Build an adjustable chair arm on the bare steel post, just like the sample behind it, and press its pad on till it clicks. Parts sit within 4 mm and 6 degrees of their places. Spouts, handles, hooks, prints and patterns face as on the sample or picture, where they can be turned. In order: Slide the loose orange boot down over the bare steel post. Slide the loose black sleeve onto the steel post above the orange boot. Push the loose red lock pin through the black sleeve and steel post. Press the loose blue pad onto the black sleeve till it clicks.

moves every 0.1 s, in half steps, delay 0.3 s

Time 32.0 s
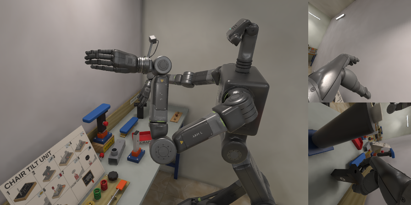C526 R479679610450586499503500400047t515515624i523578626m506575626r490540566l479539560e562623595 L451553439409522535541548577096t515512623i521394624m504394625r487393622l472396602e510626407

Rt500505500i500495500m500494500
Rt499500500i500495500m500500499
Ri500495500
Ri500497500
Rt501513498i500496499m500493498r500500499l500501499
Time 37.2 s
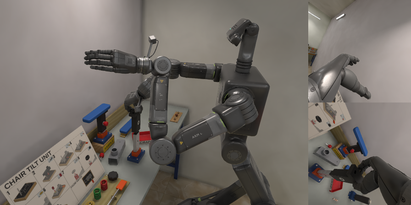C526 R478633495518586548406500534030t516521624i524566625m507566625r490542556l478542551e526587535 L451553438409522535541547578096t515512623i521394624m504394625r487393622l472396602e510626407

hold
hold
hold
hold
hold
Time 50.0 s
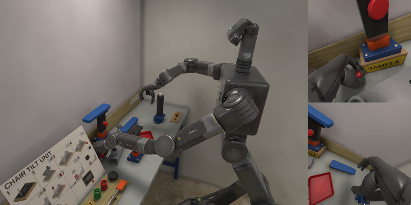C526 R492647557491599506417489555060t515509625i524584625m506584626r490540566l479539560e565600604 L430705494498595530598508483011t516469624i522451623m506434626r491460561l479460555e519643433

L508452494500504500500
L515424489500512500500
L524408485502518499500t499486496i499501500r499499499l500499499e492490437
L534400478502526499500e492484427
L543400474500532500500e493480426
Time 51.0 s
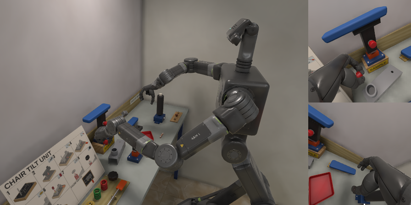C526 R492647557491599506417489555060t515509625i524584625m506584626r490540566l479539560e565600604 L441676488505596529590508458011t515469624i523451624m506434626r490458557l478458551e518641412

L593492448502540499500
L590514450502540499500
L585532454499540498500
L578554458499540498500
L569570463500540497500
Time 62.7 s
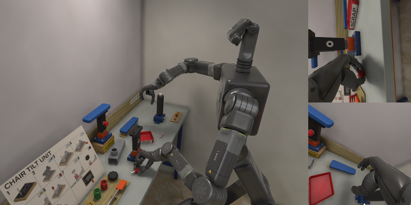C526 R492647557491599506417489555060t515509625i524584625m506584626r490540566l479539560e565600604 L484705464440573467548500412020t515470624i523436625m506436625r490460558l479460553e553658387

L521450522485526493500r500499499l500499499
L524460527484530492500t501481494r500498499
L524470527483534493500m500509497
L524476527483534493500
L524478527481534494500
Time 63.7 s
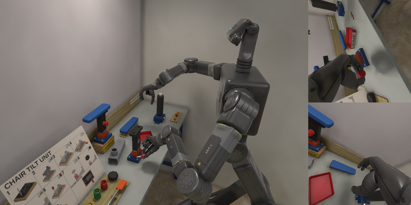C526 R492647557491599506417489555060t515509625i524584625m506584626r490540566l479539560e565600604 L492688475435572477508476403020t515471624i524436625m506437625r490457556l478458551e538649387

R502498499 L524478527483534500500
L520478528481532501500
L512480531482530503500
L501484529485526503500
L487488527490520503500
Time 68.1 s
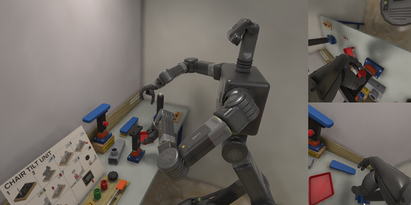C526 R492647557491599506417489555060t515509625i524584625m506584626r490540566l479539560e565600604 L492680492426567492463450421019t517470624i525436625m506437625r490457556l478458551e521640402

hold
hold
L498498497t499474490
hold
hold
L498498497
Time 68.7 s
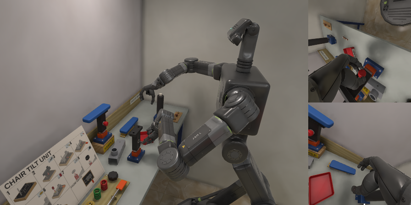C526 R492647557491599506417489555060t515509625i524584625m506584626r490540566l479539560e565600604 L492680492426567492463450421019t517470624i525436625m506437625r490457556l478458551e521640402

L499498498
L500496500
L504498502
L501498502
L498500501
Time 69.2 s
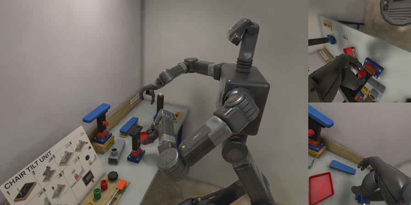C526 R492647557491599506417489555060t515509625i524584625m506584626r490540566l479539560e565600604 L492680492426567492463450421019t515470624i525436625m506437625r490457556l478458551e521640402

L496498501t500482494i497511496m500508497
Lt500479493i497512496m500509497
L497498502t500476492i497514496m500510497
L498498501t501473490i497515495m499511496
L499502498
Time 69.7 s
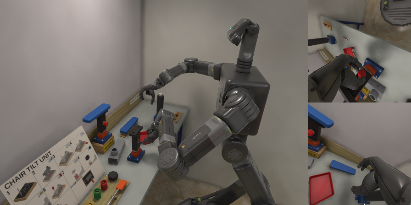C526 R492647557491599506417489555060t515509625i524584625m506584626r490540566l479539560e565600604 L492680492426567492463450421019t515471624i524436625m507437625r490457556l478458551e521640402

L498502497
L498502497
L499500496
hold
L500500493
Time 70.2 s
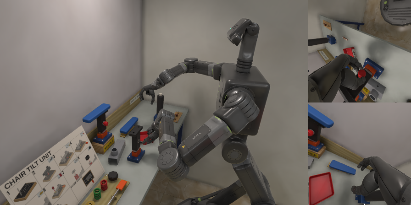C526 R492647557491599506417489555060t515509625i524584625m506584626r490540566l479539560e565600604 L492680492426567492464450421019t515470624i523436625m506437625r490457556l478458551e521640402

hold
L498498497
L497496500t500482494i499511496m500508497
L496496501
Lt501479493i498512496m500509497
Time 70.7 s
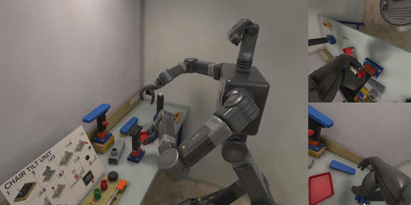C526 R492647557491599506417489555060t515509625i524584625m506584626r490540566l479539560e565600604 L492680491426567492464450421019t515470624i523436625m506437625r490457556l478458551e521640401

L497498502t501476492i498513496m500510496
Lt501474490i497515495m500512495
L497496500
L498494497
hold
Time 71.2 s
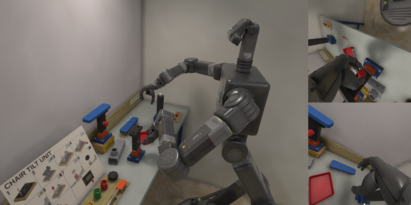C526 R492647557491599506417489555060t515509625i524584625m506584626r490540566l479539560e565600604 L492680492426567492463450421019t515470624i524436625m506437625r490457556l478458551e521640402

L500496500
L503496500
L500496500
L497496500t501478493i498513496m500509497
L496496501t501482494i499511496m500508497
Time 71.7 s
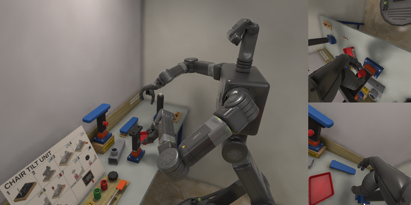C526 R492647557491599506417489555060t515509625i524584625m506584626r490540566l479539560e565600604 L492679492426567492463450421019t515470624i523436625m506437625r490457556l478458551e521640402

L496498501t501479493i498513496m500509496
Lt501476492i498514496m499510496
L494498499t502474490i497515495m499511495
hold
L493498500
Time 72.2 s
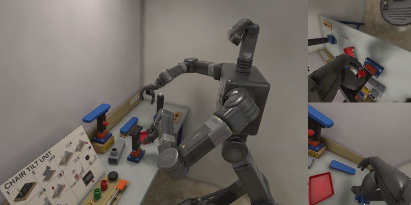C526 R492647557491599506417489555060t515509625i524584625m506584626r490540566l479539560e565600604 L492679492426567492463450421019t515471624i524436625m507437625r490457556l478458551e521640402

L491498501t501474491
hold
L490496500
hold
hold
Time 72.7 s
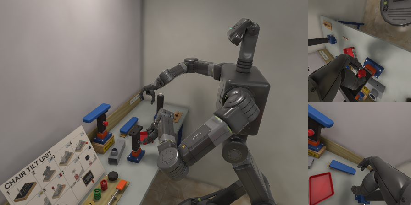C526 R492647557491599506417489555060t515509625i524584625m506584626r490540566l479539560e565600604 L492679492426567492463450421019t516470624i523436625m506437625r490457556l478458551e520640402

L488498501500500500500
hold
L487498502499500498500
L488498501
L490498500
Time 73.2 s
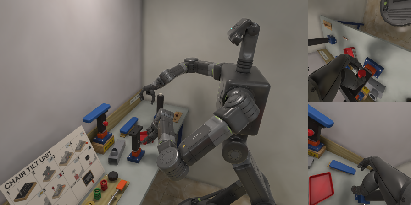C526 R492647557491599506417489555060t515509625i524584625m506584626r490540566l479539560e565600604 L492679492427568492463450422019t516470624i523436625m506437625r490457556l478458551e520639402

hold
hold
L493500500
hold
hold
hold
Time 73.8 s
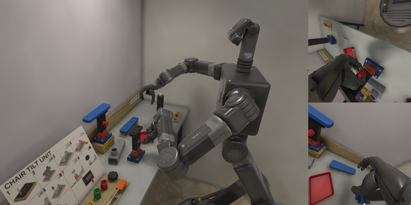C526 R492647557491599506417489555060t515509625i524584625m506584626r490540566l479539560e565600604 L492679492427568492462450422019t516470624i523436625m506437625r490457556l478458551e520639403

L494498499t499474490m500510497
L496500498
hold
L496500498
L498496497
L497496500
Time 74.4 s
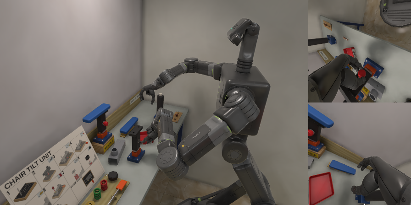C526 R492647557491599506417489555060t515509625i524584625m506584626r490540566l479539560e565600604 L492679492427568492462450422019t516470624i523436625m507437625r490457556l478458551e520639403

L500498500
L501500502
L500500503
L501500502
L500502497
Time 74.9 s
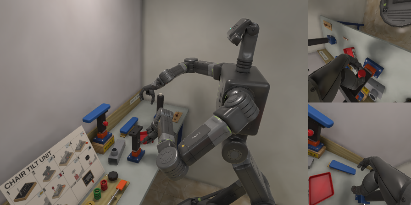C526 R492647557491599506417489555060t515509625i524584625m506584626r490540566l479539560e565600604 L492679492427568492462450422019t514470624i523436625m507436626r490457556l478458551e520639402

L499502498
L496500501t502478493i499513496m499510496
Lt502476491i499515495m499511495
Lt502474491m499512495
L497498500
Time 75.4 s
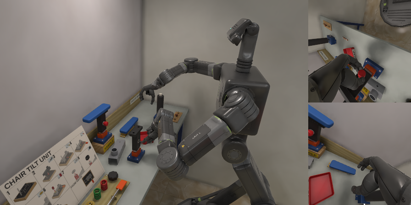C526 R492647557491599506417489555060t515509625i524584625m506584626r490540566l479539560e565600604 L492679492427568492463450422019t514470624i523436625m507436626r490457556l478458551e520640403

L498500497
hold
L499500496
L501498494
L499498496
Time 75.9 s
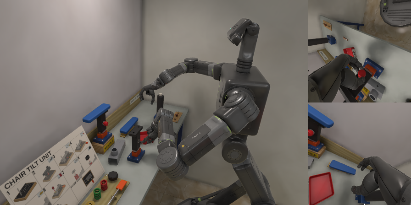C526 R492647557491599506417489555060t515509625i524584625m506584626r490540566l479539560e565600604 L492679492427568492463450422019t514470624i525437625m506437625r490457556l478458551e520639403

L496498498t503478492i497513495m500510496
L496498501t503482494i497511496m500508497
Lt503480494
L496496501t503477493i497513496m500509497
Lt502474491i497514495m500510496
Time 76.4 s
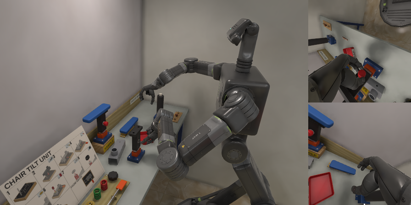C526 R492647557491599506417489555060t515509625i524584625m506584626r490540566l479539560e565600604 L492679491427568492462450422019t514470624i525437625m506437625r490457556l478458551e520639402

L498496497t502473490i497515495m499511496
L496496495
hold
L502496499
L501494502
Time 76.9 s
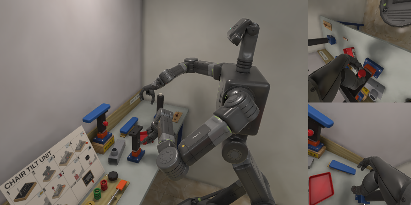C526 R492647557491599506417489555060t515509625i524584625m506584626r490540566l479539560e565600604 L492679492427568492462450422019t515470624i523436625m507437625r490457556l478458551e520639402

L500496503
L497498502t501482494i499512496m501507497
Lt501481494i499513496m500508497
L496498501t501478492i498514495m500509496
L496498501t501475491i498515495m500510496
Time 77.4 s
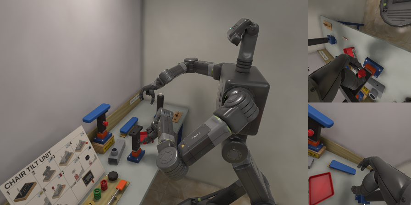C526 R492647557491599506417489555060t515509625i524584625m506584626r490540566l479539560e565600604 L492679492427568492462450422019t515470624i523436626m506437625r490457556l478458551e520639402

L494498502t501474490i498516494m500511496
hold
L493498500m499510496
L493500500
L491500501
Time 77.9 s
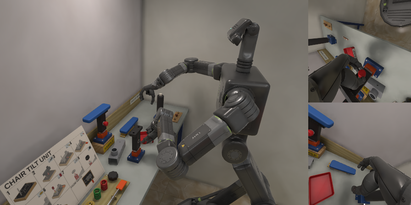C526 R492647557491599506417489555060t515509625i524584625m506584626r490540566l479539560e565600604 L492678492427568492462450422019t516471624i524436625m507437625r490457556l478458551e520639402

L491500501
L490498503500498500500
L488498501
L487498502
hold
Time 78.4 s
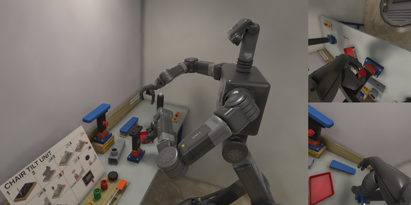C526 R492647557491599506417489555060t515509625i524584625m506584626r490540566l479539560e565600604 L491678492427568492462450422019t516470624i525437625m506437625r490457556l478458551e520639403

L488500501500500500500
L488500501499498498500
L488498501
hold
L491500501498500501500
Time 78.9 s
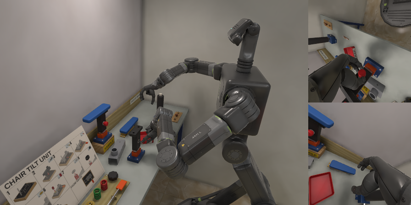C526 R492647557491599506417489555060t515509625i524584625m506584626r490540566l479539560e565600604 L491678492428569491463450422018t516470624i525436625m506437625r490457556l478458551e519639403

L493500500
hold
hold
hold
hold
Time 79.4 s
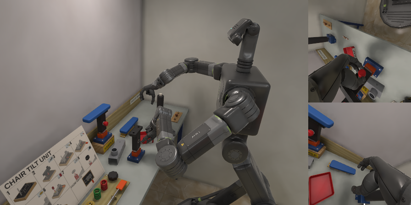C526 R492647557491599506417489555060t515509625i524584625m506584626r490540566l479539560e565600604 L491678492429569489463450422018t516470624i525436625m506437625r490457556l478458551e519638404

L494500499
hold
L493500500
hold
L497500500
hold
L498498497
L499496498
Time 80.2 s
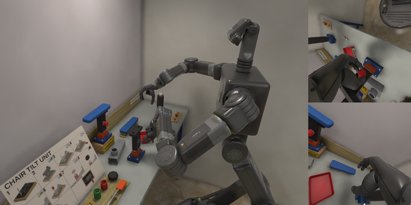C526 R492647557491599506417489555060t515509625i524584625m506584626r490540566l479539560e565600604 L491678492429569489463450422018t516470624i525437625m506437625r490457556l478458551e519638404

hold
L501498502
L504498502
L501500502
L498500501t502478493i496514495m500508497
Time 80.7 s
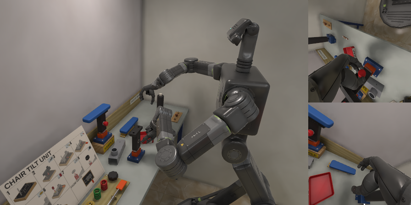C526 R492647557491599506417489555060t515509625i524584625m506584626r490540566l479539560e565600604 L491678492429569489463450422018t515470624i525437625m506437625r490457556l478458551e519638404

L497498500t502482495i497512496m500507498
L497498502t502480494i497513496
Lt502477492i498514495m500508497
L496498501t503474491i497515495m500509497
Lt503473490i497516494m500510496
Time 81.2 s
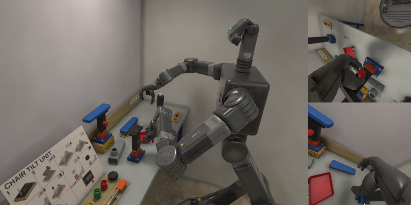C526 R492647557491599506417489555060t515509625i524584625m506584626r490540566l479539560e565600604 L491678492428569489463449422019t515471624i524436625m506437625r490457556l478458551e519638404

L496498501
L496500501t502477492i498514495m500508497
L496498501t501481494i498512496m500506498
L496498501t501478493i498513496m500507497
L494498502t502476492i498515495m500509497
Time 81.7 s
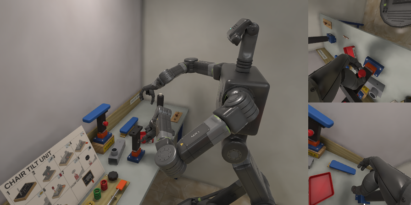C526 R492647557491599506417489555060t515509625i524584625m506584626r490540566l479539560e565600604 L490678493428569489463449422019t515471624i523436625m506437625r490457556l478458551e519638405

Lt502473490i498516494m500510496
L493498500
L493498500
L493500500
L494500502
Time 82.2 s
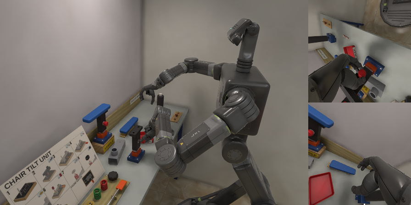C526 R492647557491599506417489555060t515509625i524584625m506584626r490540566l479539560e565600604 L489678493428569489463449422019t516471624i523436625m506438625r490457556l478458551e518638405

hold
L493498500
hold
L491498501
hold
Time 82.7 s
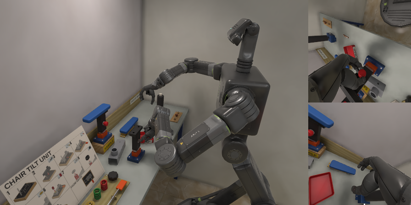C526 R492647557491599506417489555060t515509625i524584625m506584626r490540566l479539560e565600604 L489677493428569489463449422019t516471624i524436625m506438625r490457556l478458551e518638405

L490498503
L488498501500500500500t499474490m500509496
L488498501
L488498501500498500500
hold
L498500501500500500500
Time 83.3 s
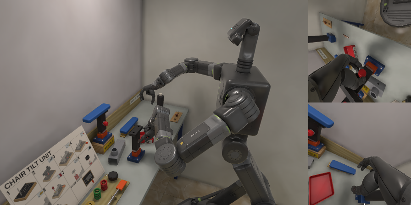C526 R492647557491599506417489555060t515509625i524584625m506584626r490540566l479539560e565600604 L488677493429569489462450422019t517470624i524436625m507438625r490457556l478458551e518638406

hold
L497500500
hold
hold
L490500503
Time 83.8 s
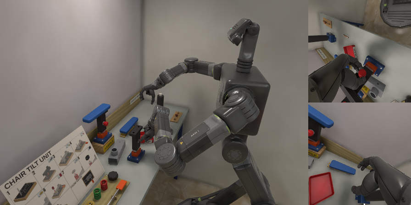C526 R492647557491599506417489555060t515509625i524584625m506584626r490540566l479539560e565600604 L488677493429570489462449422019t517470624i524436625m507438625r490457556l478458551e518638406

L482500506
L476498508
L473498510
L480498507t500477491i497520493m499502499
Lt504477491i498516495m498506497
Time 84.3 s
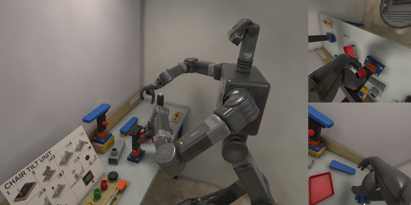C526 R492647557491599506417489555060t515509625i524584625m506584626r490540566l479539560e565600604 L488677493430570489462449422018t517470624i524436625m507438625r490457556l478458551e517638406

hold
L482498506
hold
L487500502
L494504502500500500500
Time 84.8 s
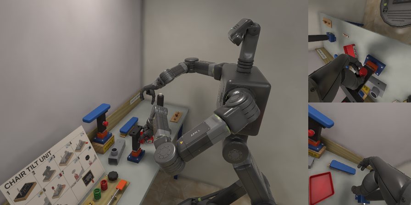C526 R492647557490599506417489555060t515509625i524584625m506584626r490540566l479539560e565600604 L487678494429570489462449423014t514467623i525434626m506443622r490457556l478458551e517637407

L498506501
L498510501
Lm500501501
L499504498t504485494i497513496m500501501
Lt503490497i498510497m501499502
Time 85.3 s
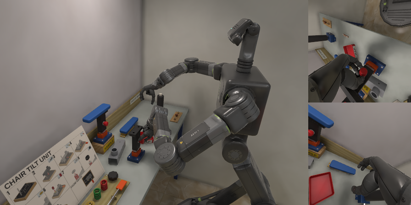C526 R492647557491599506417489555060t515509625i524584625m506584626r490540566l479539560e565600604 L487678494429569490462449423012t514467623i525433626m505446620r490457556l478458551e517637407

Lt503495499i499507498m501496503r500501501l500500501
Lt502501501i500504500m501494504r500501502l500501502
Lt502503501i499503499m500493503r500501504l501501503
Lt502500500i499505499m500497502r500501504l501501504
L499498498500500500500t502499500i499504499r500501503
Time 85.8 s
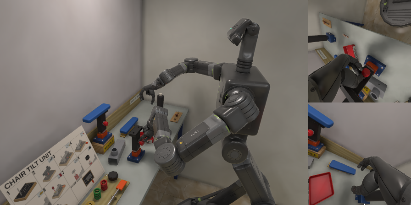C526 R492647557491599506417489555060t515509625i524584625m506584626r490540566l479539560e565600604 L487679495429570490462449423001t513459621i524439625m506449620r490457556l478458551e518638407

Li500503500l500501502
Li500504499r500500501
hold
Lr500500501
Lt501503501i499500500m500495502l500500501
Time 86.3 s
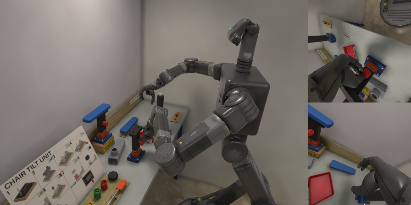C526 R492647558491599506417489555060t515509625i524584625m506584626r490540566l479539560e565600604 L487679495429570490461450423004t514461622i524440625m506445623r490459561l479460555e518638407

Lt501514502i500490500m500485503r500500502l500500502
Lt501522502i501487500m500478503r500501503l501501503
Lt501520501i500483500m500482502r500501503
Lm500483501r500500502l500500502
L502500499t500506500m500492500r500500501
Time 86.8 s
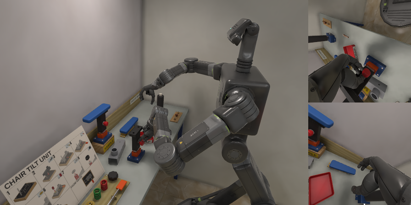C526 R492647557491599506417489555060t515509625i524584625m506584626r490540566l479539560e565600604 L487679495429570490461450423018t515469624i524435625m506438624r490459563l478460557e518638407

Lt499504500m500497500
Lt499503500m500501500
Lt499501500
Lt500499500m500501500
hold
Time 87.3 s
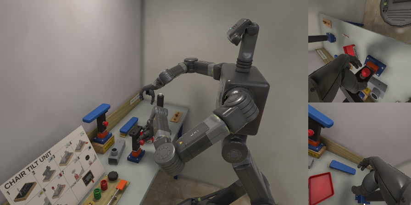C526 R492647558491599506417489555060t515509625i524584625m506584626r490540566l479539560e565600604 L487679495429570490461450423051t515486624i524421625m506419625r490460566l479461560e518638407

hold
Ll501500500
hold
L508500494
L516502488
L524502482
L528500480
L525500477
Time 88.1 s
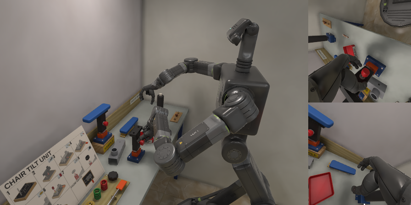C526 R492647558491599506417489555060t515509625i524584625m506584626r490540566l479539560e565600604 L487679495429570490461450423050t515486624i524421625m506420625r490460566l479461560e518638407

L522502476
L519502474
L514502475
L509500481
hold
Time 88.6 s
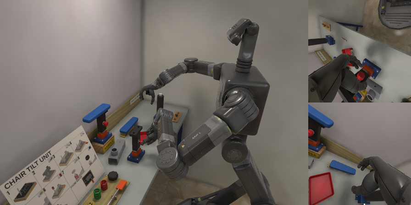C526 R492647557491599506417489555060t515509625i524584625m506584626r490540566l479539560e565600604 L493680490429570490461450423050t515486624i524421625m506420625r490460566l479461560e520639402

hold
hold
L499500498t500496500i500504500m500505500
L496500495t500490500i500510500m500510500
L495500494t500488500i500512500m500512500
L497502492t500489500i500512500m500512500
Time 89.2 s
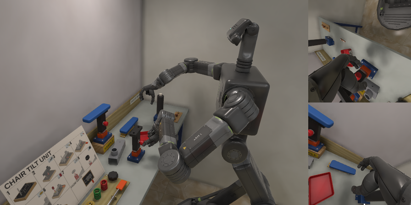C526 R492647557491599506417489555060t515509625i524584625m506584626r490540566l479539560e565600604 L495680487429570490461450423050t515486624i524421625m506421625r490460566l479461560e522639398

L498502494t500490500i500511500m500511500
L498502494t500492500i500506500m500506500
Lt500497500i500504500m500504500
Lt500501500m500501500
Lt500496499i500504499m500504499l500500499
